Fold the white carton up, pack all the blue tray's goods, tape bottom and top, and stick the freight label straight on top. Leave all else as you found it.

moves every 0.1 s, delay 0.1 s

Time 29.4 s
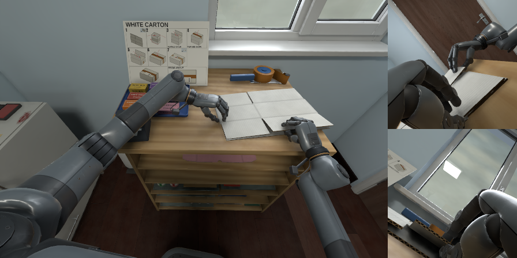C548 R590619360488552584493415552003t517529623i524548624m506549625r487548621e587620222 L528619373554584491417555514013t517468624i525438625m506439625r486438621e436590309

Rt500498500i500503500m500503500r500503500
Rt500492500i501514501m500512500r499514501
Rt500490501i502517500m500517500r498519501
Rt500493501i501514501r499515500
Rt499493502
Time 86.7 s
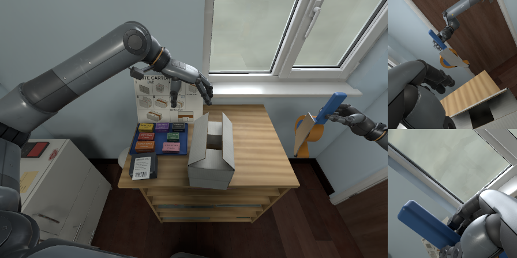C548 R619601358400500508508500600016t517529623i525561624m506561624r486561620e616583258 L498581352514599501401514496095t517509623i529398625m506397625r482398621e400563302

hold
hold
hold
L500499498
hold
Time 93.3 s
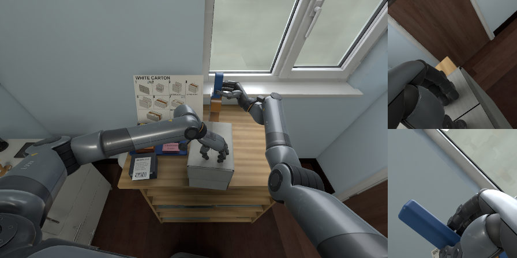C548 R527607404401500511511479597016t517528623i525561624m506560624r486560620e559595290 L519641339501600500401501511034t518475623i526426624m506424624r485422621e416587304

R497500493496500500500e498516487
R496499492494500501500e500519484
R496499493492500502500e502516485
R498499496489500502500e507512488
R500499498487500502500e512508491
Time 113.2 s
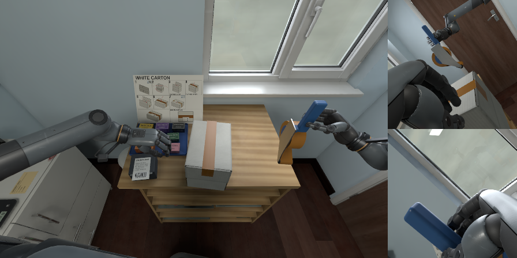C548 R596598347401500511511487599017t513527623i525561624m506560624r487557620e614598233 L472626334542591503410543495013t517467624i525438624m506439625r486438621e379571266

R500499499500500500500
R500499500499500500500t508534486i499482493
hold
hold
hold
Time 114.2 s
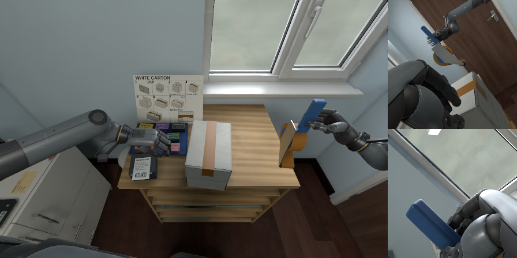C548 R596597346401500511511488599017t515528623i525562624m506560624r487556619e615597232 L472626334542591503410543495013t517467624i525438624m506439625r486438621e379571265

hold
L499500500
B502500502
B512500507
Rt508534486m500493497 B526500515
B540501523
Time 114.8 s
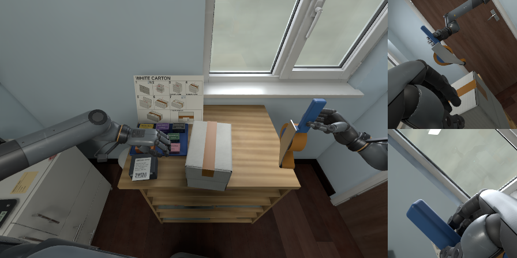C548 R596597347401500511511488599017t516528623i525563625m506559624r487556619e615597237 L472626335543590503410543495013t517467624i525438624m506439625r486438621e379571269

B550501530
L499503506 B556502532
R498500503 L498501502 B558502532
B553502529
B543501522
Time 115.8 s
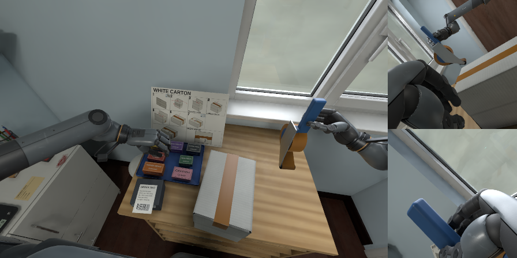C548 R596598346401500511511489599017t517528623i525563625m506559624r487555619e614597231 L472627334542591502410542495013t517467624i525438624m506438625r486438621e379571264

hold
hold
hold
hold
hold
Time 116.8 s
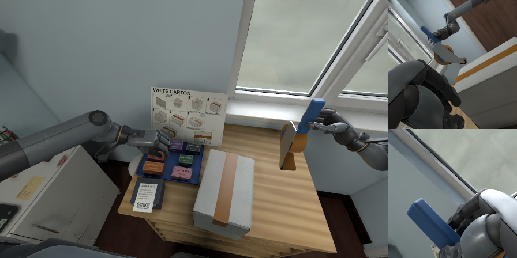C548 R596598346401500511511488599017t517528623i525563625m506559624r487555619e615599232 L472627334542591503410543495013t517467624i525438624m506438625r486438621e379572266

R500525499t506533487i498480492r500497499e498522501 L500525499e501524500
R500521499e499521500 L500522499e500521500
R499519499e500521500 L499520499e500520500
R499519499e500520500 L499520500e500521500
R499520500e500520500 L499520500e500520500
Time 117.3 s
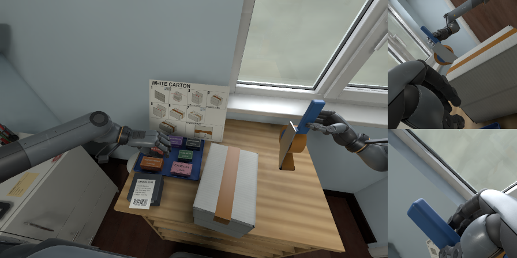C548 R596599346401500511511488599017t517528623i525563625m506559624r487555619e614599232 L472628334542591503410543495013t517467624i525438624m506438625r486438621e379573265

R500518500e501520500 L500519500e500519500
R500519499e500521500 L500520499e500520500
R500519499e500520500 L500520499e500520500
R500515499e501518500 L499516499e499517500
R500507500e502512499 L499508500e499511500
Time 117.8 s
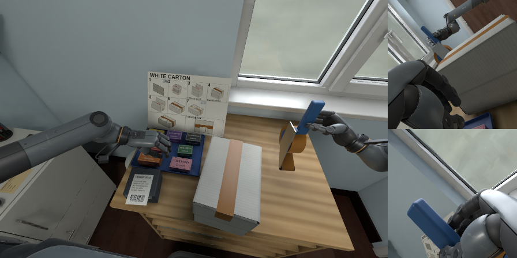C548 R596599346401500511511489599017t517528623i525563625m506559624r487555619e614599232 L472628334542590503410543495013t517467624i525438624m506438625r486438621e379573265

hold
R499498499
L500500499
hold
hold
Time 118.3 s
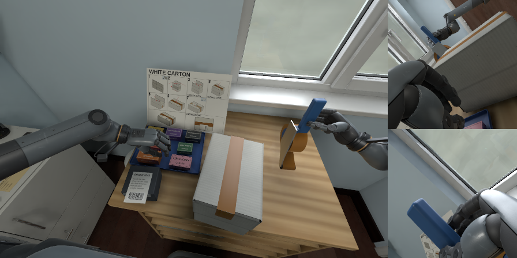C548 R596597346401500511511488599017t517528623i525563625m506559624r487555619e615597232 L472626334542591503410542495013t517467624i525438624m506438625r486438621e379571266

R504500502
R511502505498500500500
R523504511496499500500
R537507518495498500500
R541508524495498499500
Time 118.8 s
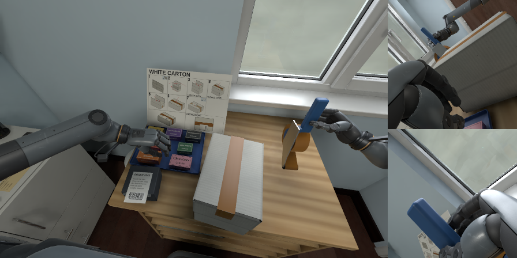C548 R604599350401500510510493599017t517528623i525563625m506559624r487555619e615595242 L472626334542590503410543495013t517467624i525438624m506438625r486438621e379571266

R534509525495497496500
R519507524496496492500
R504505522497496488500
R493505520498495484500
R488505519499495482500
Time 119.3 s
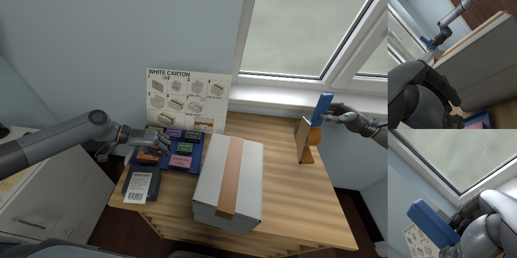C548 R615604362401514503503500600017t517528623i525563625m506559624r487555619e612582266 L472626334542591503410542495013t517467624i525438624m506438625r486438621e379571265

R486507519500495481500
R484511517501495481500
R483513516501495481500
R483515514501495481500
R484516512502496482500
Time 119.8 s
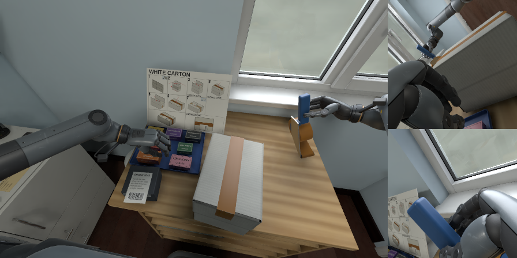C548 R607613372414550492491500600017t517528623i525562624m506559624r487556619e608577275 L472626334542591503410542495013t517467624i525438624m506438625r486438621e379571265

R484517510502496481500
R485518509502496481500
R485518508503497481500e502505496
R486521508503497481500e502505495
R487522508503497481500e500506496
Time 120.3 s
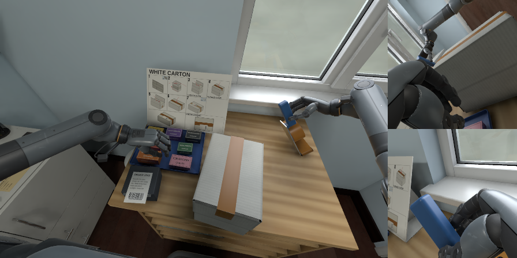C548 R600623377434574489484500599017t518528623i525563625m506559624r487555619e607580275 L472627334542591503410543495013t517467624i525438624m506438625r486438621e379571265

R488525508504497481500e498508497
R489527508504498482500e497508497
R489529508504498482500t503532487i498477491e496508499
R490528508504498482500
R492528508504499484500
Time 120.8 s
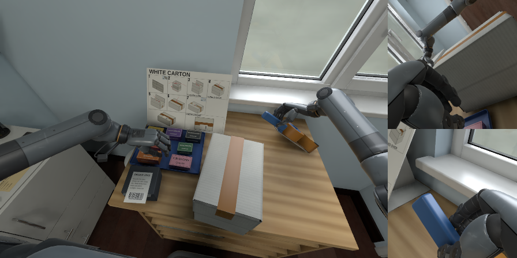C548 R594640382467594492479501598017t520529623i525565625m506559624r487554619e605584275 L472626334542591503410543495013t517467624i525438624m506438625r486438621e379571266

R494527509504499486500
R495524509504499487500t501531488
R496522509504499488500
R497521509504500489500
R497520509504500490500
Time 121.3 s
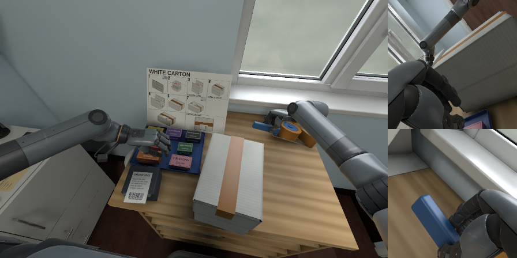C548 R593652386489599496478501597017t519529623i525565625m506559624r487554619e599587278 L472626334542591503410543495013t517467624i525438624m506438625r486438621e379571266

R498517507503499492500
R499512505502499495500t501530488i498478491
R500507503501500497500t500515496i499489497m500497499r500499500
R500503500500500499500t501500500i500501500m500500501r500501500
Rt501500500i500502500m500501500
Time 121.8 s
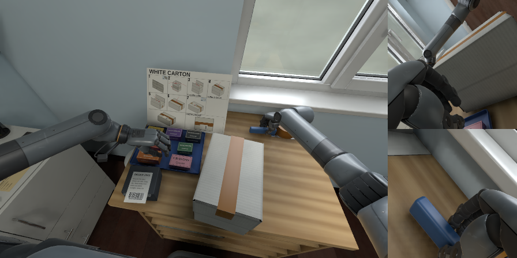C548 R593659390501600500478500597018t518527624i525564625m506559624r487554618e596589280 L472626334542591503410543495013t517467624i525438624m506438625r486438621e379571266

Rt501499499i500502500m500502500r500502500
Ri500502500m500503500r500503500
Rt500498500i500503500m500504500r500504500
Rt499493500i501508499m500511500r499510501
R500499500t498489500i501511499m500515500r499517502
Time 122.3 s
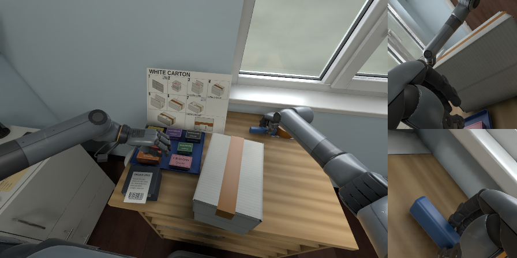C548 R592659389500600500477500597025t519525623i525568625m506563624r486558618e596589280 L472626334542590503410543495013t517467624i525438624m506438625r486438621e379571266

Rt498492500i501508500r499514502
Rr499512501
hold
hold
hold
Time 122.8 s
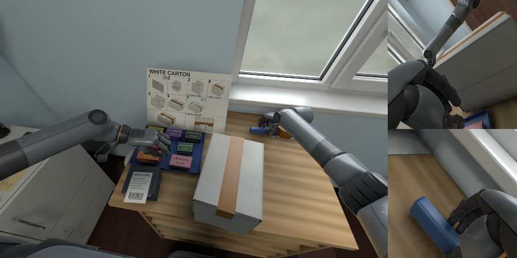C548 R592659389500600500477500597046t517516623i526578625m506577624r485577621e596589280 L472626334542590503410543495013t517467624i525438624m506438625r486438621e379571266

R500500500
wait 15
R501500500
hold
R501500501
hold
R500500500
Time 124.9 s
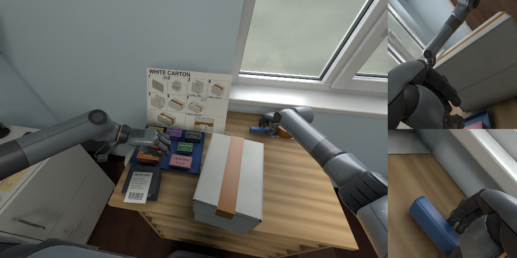C548 R593659390500600500477500597046t517516624i526578625m506577624r485577621e595589280 L472626334542590503410543495013t517467624i525438624m506438625r486438621e379571266

hold
R500498499
R500493500
R500485500
R500476500
R503471496
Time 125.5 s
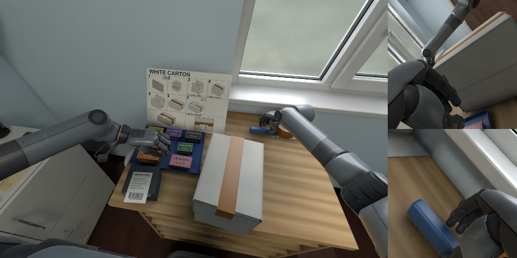C548 R593654390500600500477500597046t517516624i526578625m506577624r485577621e598587279 L472626334542590503410543495013t517467624i525438624m506438625r486438621e379571266

R507468491t500501500i500499500
R514468483t500507500i499493500m500494500r501494500
R521467476t500513500i499488500m500489500r501489500e530487475
R527469469t500512500i499487499m500489500r501489500
R531469464t500510500i499493499m500489500r501490500
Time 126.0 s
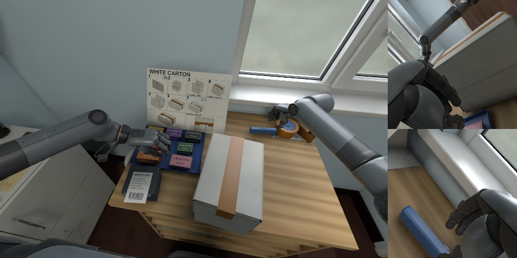C548 R602636379501600500478500597025t517526624i525567625m506568624r486568621e612582267 L472627334543590503410543495013t517467624i525438624m506438625r486438621e379571265

R530470464t500503500i500495500m500495500r500496500
R529471466499499500500t500502500m500496500r500497500
R523477472t500502499i500499500m500499500
R515485482t501510497i500495498m500497499
R508492491t500502500i500498500m500499500
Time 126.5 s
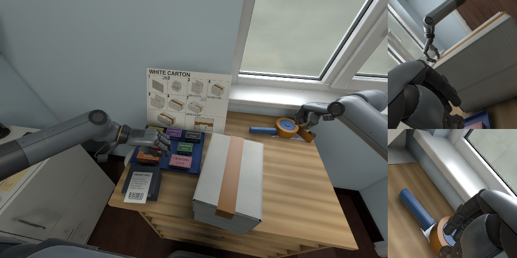C548 R614623364501600500477500597014t517531623i525562625m506562624r486563621e623574251 L472626334543590503410543495013t517467624i525438624m506438625r486438621e379571266

R504498497t500506498i500495499m500498499
Rt501509497i499494498m500497499
R500499500t499497501i500502500m500501500
Rm500502501
R500503500t499492503e501502499 L500503499e500503500
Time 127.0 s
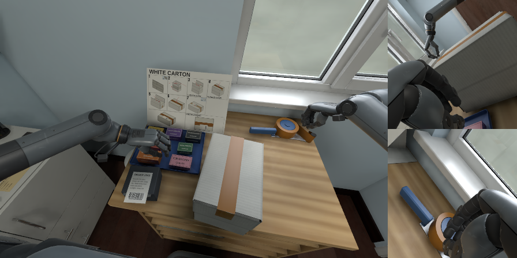C548 R616622363500600499477501597005t517538622i525558623m506560624r486562621e623574250 L472626334542590503410543495013t517467624i525438624m506438625r486438621e379571266

R500510500i500502501e501509499 L500510499e500510500
R500517500e500517499 L500517500e500517500
R500521500e500521499 L500520501e500521500
R500520500e500520499 L500519500e500520500
R500513500e500514500 L500513500e500514500
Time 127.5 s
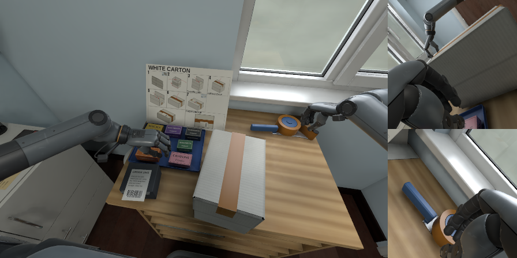C548 R616622363500600499477501597013t517532624i525562625m506561624r486562621e623574250 L472626334542590503410543495013t517467624i525438624m506438625r486438621e379572265

hold
hold
hold
hold
R500501500
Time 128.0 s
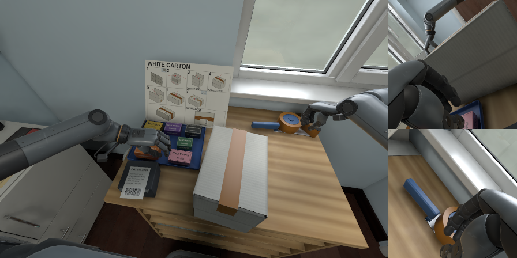C548 R616622363500600499477501597013t517532624i525562625m506561624r486562621e623573251 L472626334542590503410543495013t517467624i525438624m506438625r486438621e379571266

R499500498501499501500 L500500500499500500500
R495499492501498504500 L502498499497500499500
R491496483501496509500 L504495498494501497500
R484494469502493515500 L506491497490502494500
R478492459503490520500 L509488497486502493500
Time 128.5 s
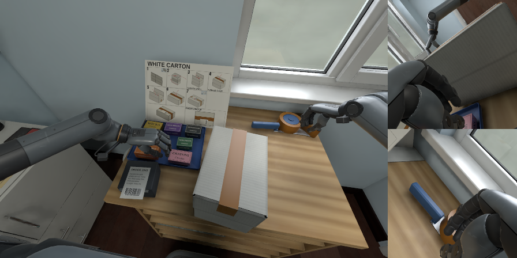C548 R613621358491600501473497596013t517532624i525562625m506561624r486562621e626572243 L473625333545589496411545493013t517468624i525438624m506438625r486438621e380573267

R475491453504488524500 L510486497483503492500
R474491452504488525500 L510486497482503491500
R473492452503488526500 L510487497482503491500
R472492453503487526500 L510488497483503492500
R473492452503487526500 L511487497483502492500
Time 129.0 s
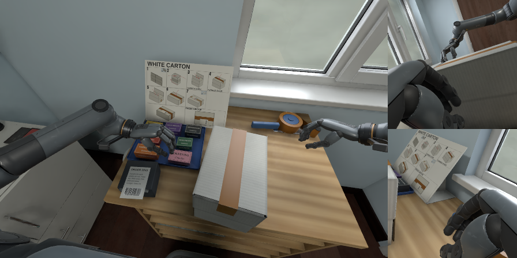C548 R597616332449586502460474588013t517532624i525562625m506561624r486562621e625578222 L479617331557575467418554481013t517468624i525438624m506438625r486438621e385581273

R473493452503487526500e487525473 L511487496482502491500
R473493452503487526500e485525475 L511487496482503491500e514525502
R473493454502488526500e483524477 L510489496482503492500e516529498
R475495459498490524500e480525480 L509491497480501494500e515524497
R480498467493493522500e479525484 L508494498478499497500e511519496
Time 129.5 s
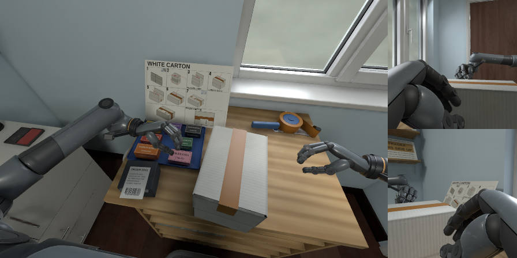C548 R581610307416554491460451577013t517532624i525562625m506561624r486562621e616590208 L485610328565550443426557465013t517468624i525438624m506438625r486438621e392592274

R486501479485497519500e483520488 L507498498475498501500e509517493
R490504489477500516500e487513491 L505502499472497504500e504510493
R494506496472502513500e493505492 L503505499470496506500e499503493
R497507499470504511500e495503492 L502507499469496508500e498502491
R498507500469504511500e499497491 L502507499468496509500
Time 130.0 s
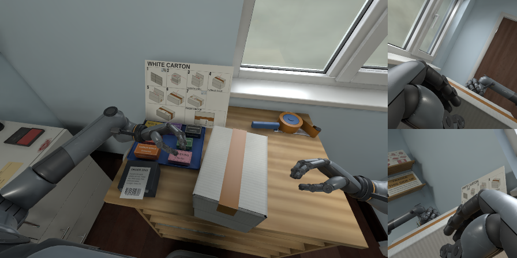C548 R575611298404516478474477594013t517532624i525562625m506561624r486562621e610596202 L488609326567516428426523436013t517468624i525438624m506438625r486438621e394597270

R498506500468504511500e502492492 L502506498468495509500
R498507500468504510500e499494490 L502507498468495509500e493494492
R497507500469504510500e501492490 L502507498468496509500e495497492
R496508500468504509500 L503507498469496510500
R495508501468504508500 L504508498469496511500
